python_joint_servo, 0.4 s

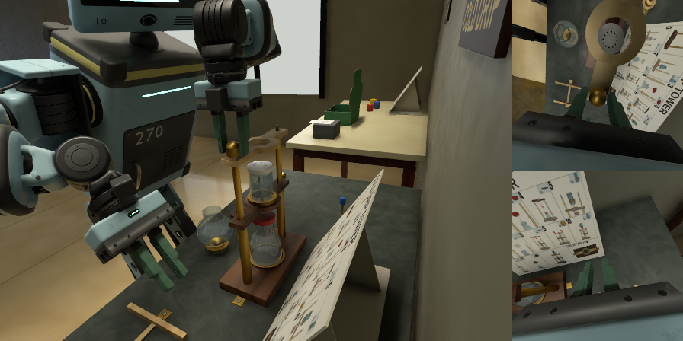R joints 104 81 -91 135 -135 62 66, 471 -344 221, 64 1 -77, 0 -100 -1, 18. L joints 133 -12 -91 65 -71 93 169, 458 -139 355, -1 0 -100, 100 4 -1, 36. Torso joints 425. Base. Camera 760 -548 519, -49 78 -39, 86 50 -7
right.servo_j([1.809, 1.419, -1.580, 2.360, -2.363, 1.085, 1.158])
right.gripper.move(0.018)
left.servo_j([2.318, -0.210, -1.590, 1.126, -1.247, 1.624, 2.957])
left.gripper.move(0.036)
torso.move(0.425)
base.move(0.000, 0.000, 0.000)

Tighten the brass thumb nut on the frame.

right.servo_j([1.809, 1.419, -1.580, 2.362, -2.364, 1.086, 1.158])
left.servo_j([2.277, -0.209, -1.530, 1.131, -1.312, 1.666, 2.096])
left.gripper.move(0.024)
